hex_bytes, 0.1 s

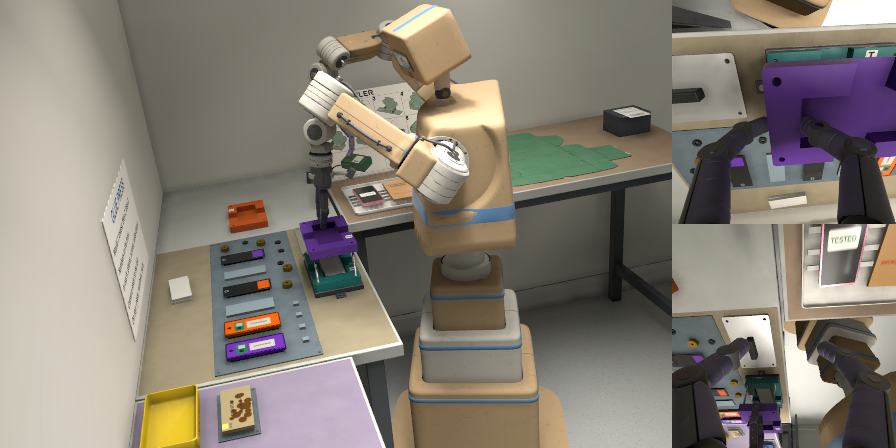R -83 626 2000, 2 97 -24, 100 0 7, 68, tips 0 -43 146, 0 42 147. L -123 694 1674, -11 99 -8, 18 -6 -98, 25, tips 0 21 146, 0 -20 145. Base. Camera 810, -5 39 92, 99 12 0

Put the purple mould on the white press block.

80080080080080080074D80080080080080080080480083A8127F67FDEC7800800800800800800800800800
